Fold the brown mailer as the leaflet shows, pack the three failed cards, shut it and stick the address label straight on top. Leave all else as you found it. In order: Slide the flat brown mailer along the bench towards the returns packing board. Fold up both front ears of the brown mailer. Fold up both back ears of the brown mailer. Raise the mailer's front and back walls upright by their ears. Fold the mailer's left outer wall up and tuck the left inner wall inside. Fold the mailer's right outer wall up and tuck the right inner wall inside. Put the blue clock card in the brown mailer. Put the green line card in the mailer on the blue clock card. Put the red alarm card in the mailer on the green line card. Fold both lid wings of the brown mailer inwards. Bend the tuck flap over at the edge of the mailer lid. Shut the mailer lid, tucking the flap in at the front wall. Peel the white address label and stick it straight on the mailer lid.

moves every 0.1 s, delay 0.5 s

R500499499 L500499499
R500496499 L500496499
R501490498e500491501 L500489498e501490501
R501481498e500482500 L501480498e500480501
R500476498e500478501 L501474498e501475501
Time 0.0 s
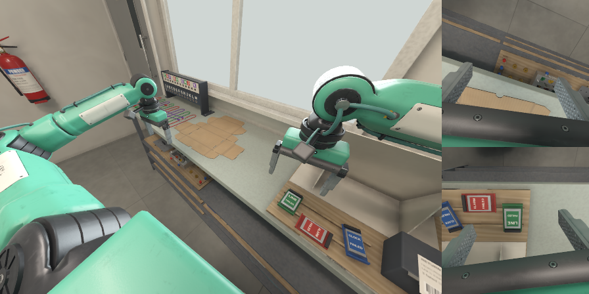C539 R549578310500600500417500556110e629535262 L438596383500600500417500556110e370566324 E533539

R500476498e499478501 L500475498e501476501
R500479499e500480501 L500478499e500478501
R500485499e500485501 L500486499e500482500
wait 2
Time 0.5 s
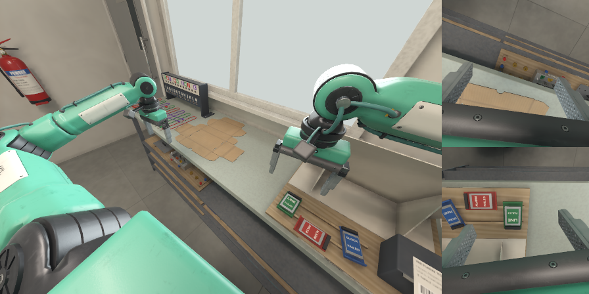C539 R549577310500600500417500556110e629536262 L438595382500600500417500556110e370567324 E533539

hold
hold
hold
hold
R500499498500500501500
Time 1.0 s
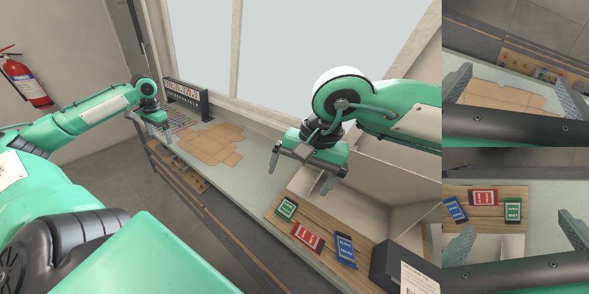C539 R549578310500600500417500556110e629535262 L438596383500600500417500556110e370566324 E533539

R499500499500500502500
R497501500500500504500e502499498
R494501500500501506500e502497497
R492500500500501508500e504498495
R491499501500501510500e504500495
R489498503500501513500e505499493
R488498504500502514500e506498492
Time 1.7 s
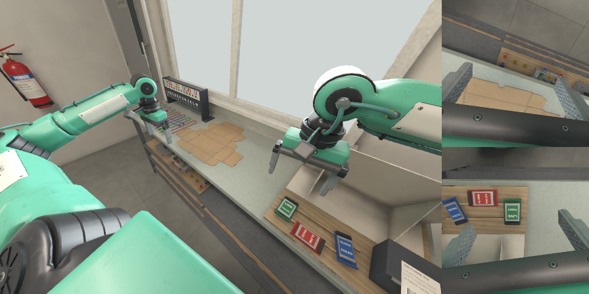C539 R549578310499600500417499556110e629535262 L438595382500600500417500556110e370566324 E533539

R487496506501503516500e507499491
R486493508502504518500e508499490
R487491511503506519500e508499489
R488488514503507521500e509498487
R489484517504508522500e509498486
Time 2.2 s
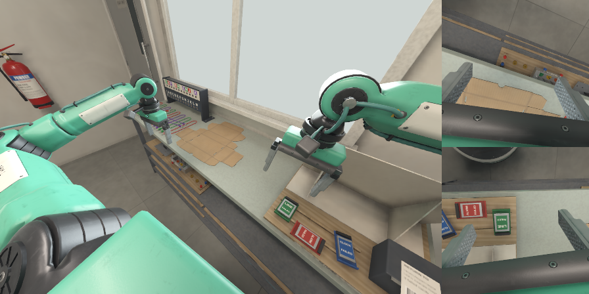C539 R544578311483598500419486557110e631534259 L438595382500600500417500556110e370566324 E533539

R492479522506510523500e510498485
R497476526507513524500e510499484
R504473531508515524500e510499483
R511469535510517524500e510499482
R520465539511520524500e510499482
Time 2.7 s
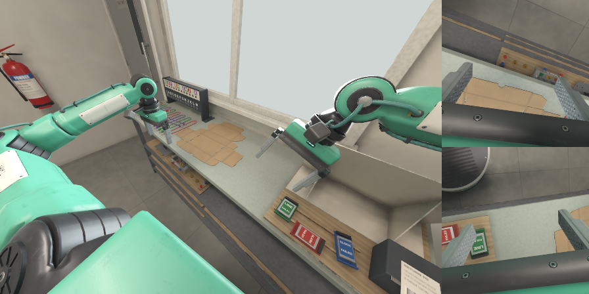C539 R537575317452588506433460563110e635533253 L438596382500600500417500556110e370566324 E533539

R530463542511523524500e510500481
R541461544512526523500e509499481
R550459543513528522500e508499482
R559456542513530522500e507499484
R566455541512532522500
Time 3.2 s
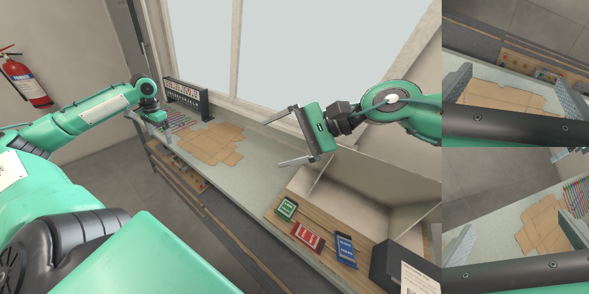C539 R537562332425558531473430566110e640531244 L438595382500600500417500556110e370566324 E533539

R569455538511534521500e501495493
R566456533508533519500e497492499
R559463528504532517500e494490505
R549471522500529515500e491490511
R540479517496527514500e490489513
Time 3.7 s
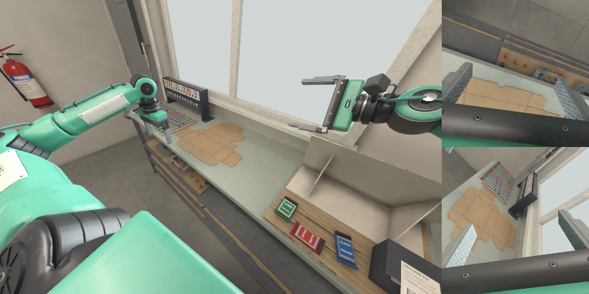C539 R560542355435516574533418547110e644530234 L438596383500600500417500556110e370566324 E533539

R534487512492525513500e488488514
R530495507489523512500e488487513
R527500502486521512500e487486512
R526502496484520512500e487484509
R527506490483520512500e487484507
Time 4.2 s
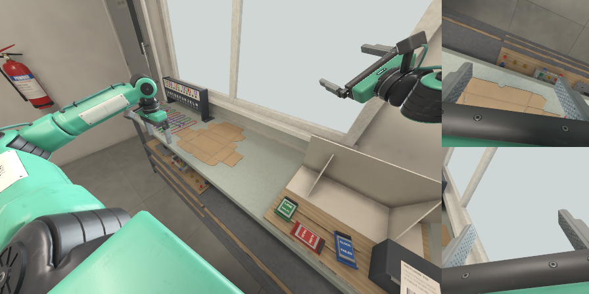C539 R593522372485493599573432506110e642526233 L438596383500600500417500556110e370566324 E533539

R528507484482520513500
R529509479482519514500
R530509474482519516500e490484498
R529513470482519518500e492486497
R526514466483519519500e494488496
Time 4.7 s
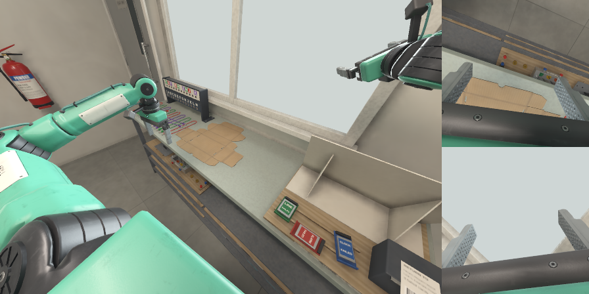C539 R610520375525515596585450486110e637519238 L438596382500600500417500556110e370566324 E533539

R523517465484518519500e496492496
R519518464484517519500e498495496
R515518465485515519500e499497497
R510517466486514519500e501499498
R507515468487512518500e501500499
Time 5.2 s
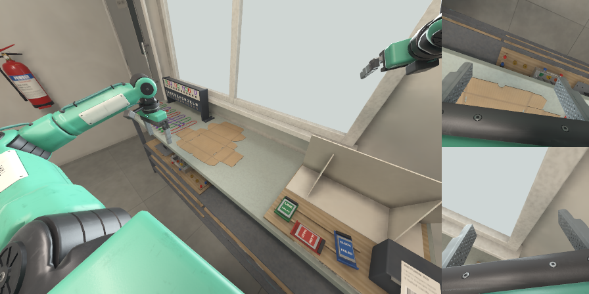C539 R624525364545553572589466469110e632510238 L438595382500600500417500556110e370566324 E533539

R504512470487511516500e501501500
R501510473489509514500e501502500
R499507477490507512500e501502500
R499505480492506511500e501501501
R499503483493505509500e501501501
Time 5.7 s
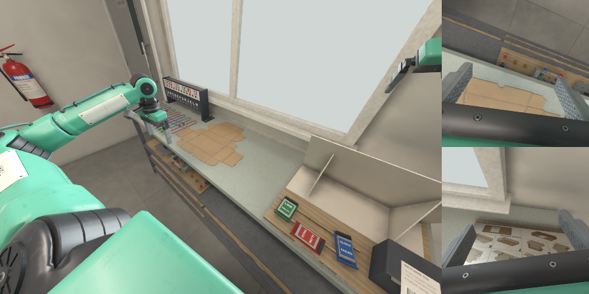C539 R633535347538583541585486449110e632508234 L438595383500600500417500556110e370566324 E533539

R499503486494503507500e500501501
R499501490496502505500
R500500494
R500499496499501501500
hold
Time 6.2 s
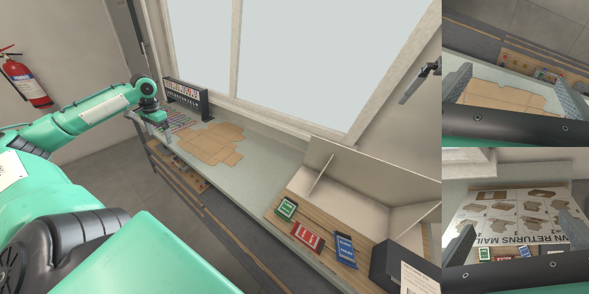C539 R633540334519596519579496438110e633508233 L438595383500600500417500556110e370566324 E533539

hold
hold
hold
hold
R500499497
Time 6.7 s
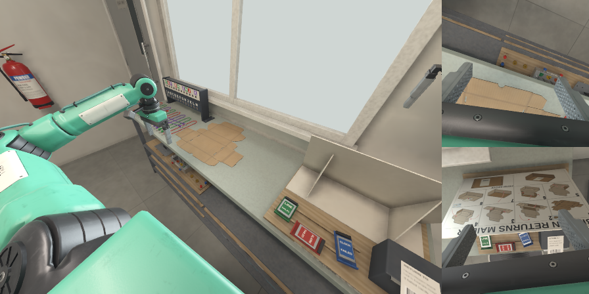C539 R633541330512598512576498435110e633508232 L438596383500600500417500556110e370566324 E533539

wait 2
R501499498
hold
B500501500
B500505499
B500513498
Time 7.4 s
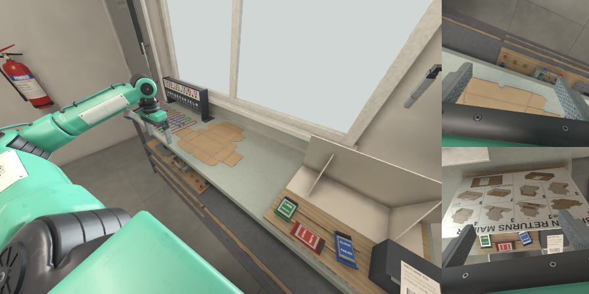C539 R633541330512599512576498435110e633508232 L438596383500600500417500556110e370566324 E533539

B500521496
B500529495
B499536493
B499543492
B499549491
B500554491
B500560490
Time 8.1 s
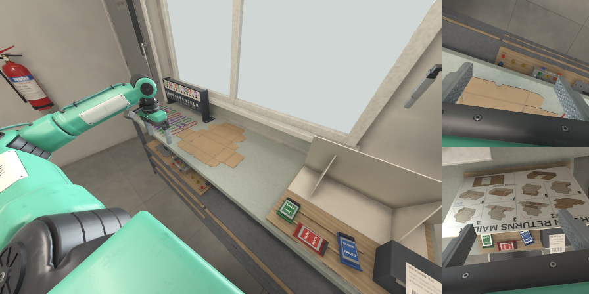C539 R633541330512599512576499435110e632508233 L438595383500600500417499556110e369566324 E533539

B500565489
B500568488
B500570487
B500573487
B499574487
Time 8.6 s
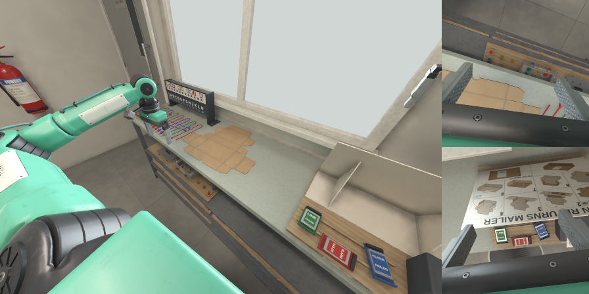C539 R633541330512599512576498435110e633508232 L438595383500600500417500556110e369566324 E533539

B499574487
B500574486
B500574487
B500571487
B499568488
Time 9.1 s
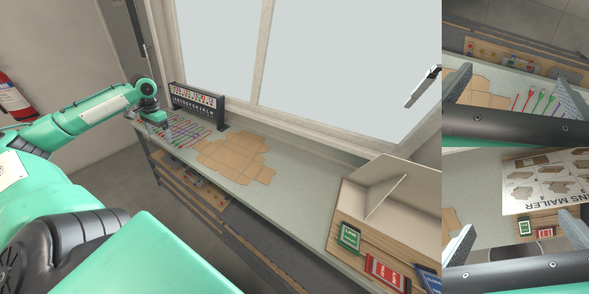C539 R633541330512599512576498435110e633508232 L438596383500600500417500556110e370566324 E533539

B500564489
B500560490
B500554490
B499549491
B499542492
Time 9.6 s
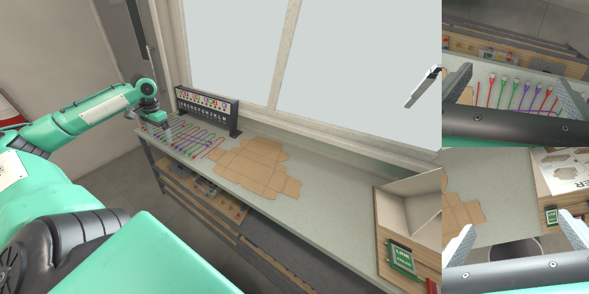C539 R633541330512599512576498435110e633508232 L438596383500600500417500556110e370566324 E533539

B500536494
B500528495
B500521496
B500513497
hold
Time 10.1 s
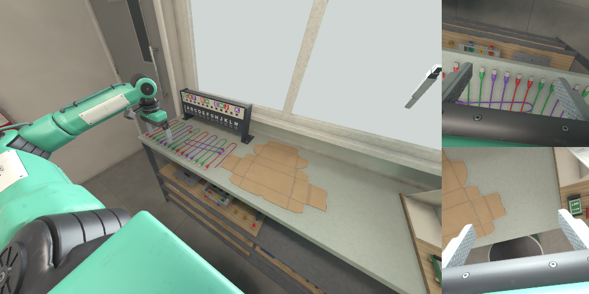C539 R633541330512599512576498435110e634508231 L438596382500600500417500556110e370566323 E533539

hold
hold
E492501
E470503
E438507
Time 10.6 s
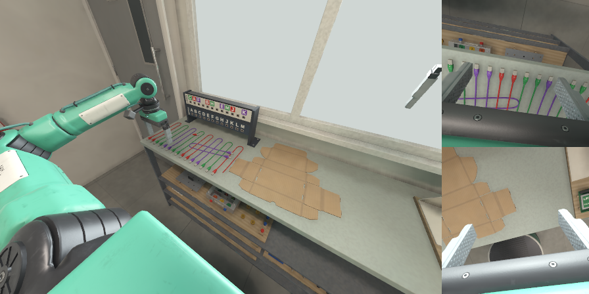C539 R634541329512599512576498435110e634508231 L438596382500600500417500556110e370566324 E533539

E403511
E377515
E363516
E366516
E384514
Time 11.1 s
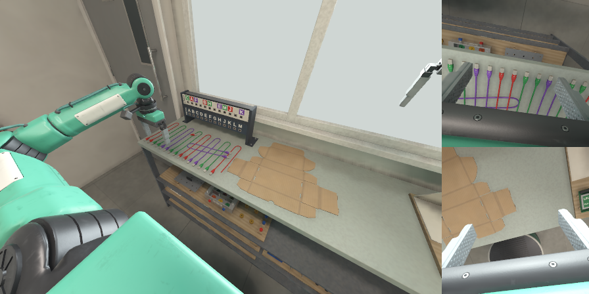C539 R630541334512599512578498438110e633508236 L433595380500600500415500553110e367566320 E531539

E415510
hold
hold
hold
hold
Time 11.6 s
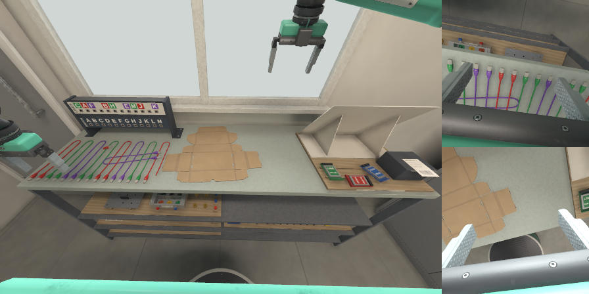C543 R549539388503599517600498493110e607507309 L360594316500600500400500496110e340564228 E497543

hold
hold
hold
R494516495498516501493 L501499499500500500477
R486533490497532502486e489504505 L501499499500500500460
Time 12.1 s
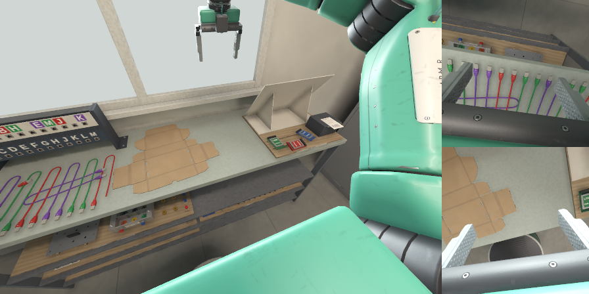C545 R501539396498599517598498522110e579506337 L342593271500600500406500467110e348564181 E480545

R482543488496539503500e485505506 L501499500500500500460
R482541488496539503493e485506506 L501499500500500500460
R483541487495540503500e484508507 L502498499500500500471
R483540487495540503493e483507507
R483541487495539503500e483508507
R482541488496539503494e482509507
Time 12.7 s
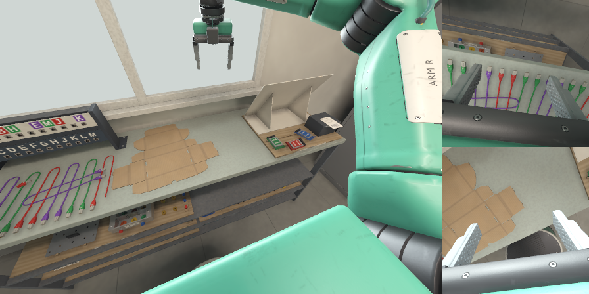C545 R497548393501599515600500493096e577507338 L341594271500600500406500467076e348564181 E480545

R481540488496540503500e482509506
R481540488497540503493e481509506
R482540488498540502500e481509506
R482540488498540501493e479509505
R482540489499540501500e479512506
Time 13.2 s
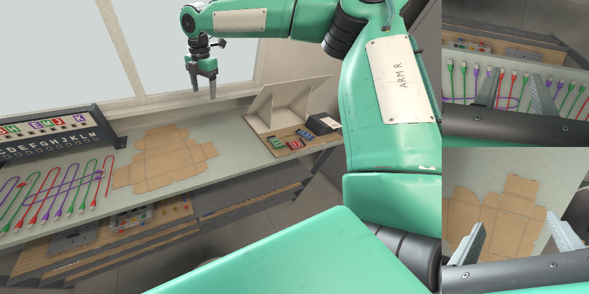C545 R487570387503600505571502430076e570510341 L342593271500600500406500467040e348564181 E480545

R482540489500539501493e480518508
R483540489500539500500e479518507
R482539489500540500493e480524509
R482539489500540500500e478522507
R482540489500540501494e477522506
